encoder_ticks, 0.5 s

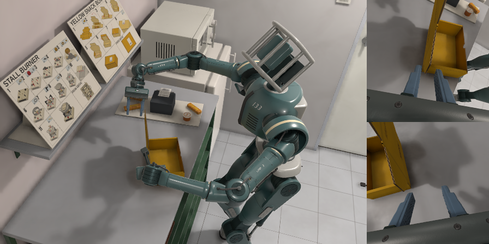R joints 85 43 -80 65 -62 70 -69, 613 -200 170, 18 63 -75, 98 -12 13, 52. L joints 75 39 -62 62 -63 86 -71, 572 176 173, -6 -74 -67, -100 5 3, 25. Torso joints 402. Base. Camera 666 1218 1308, -16 -75 -64, -99 16 5
3012,2535,1136,2791,1339,2840,1268,52,2897,2488,1337,2758,1329,3024,1244,25,402,0,0,2048

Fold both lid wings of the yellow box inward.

3008,2507,1137,2795,1336,2813,1314,52,2896,2406,1327,2774,1314,2949,1346,10,402,0,0,2048
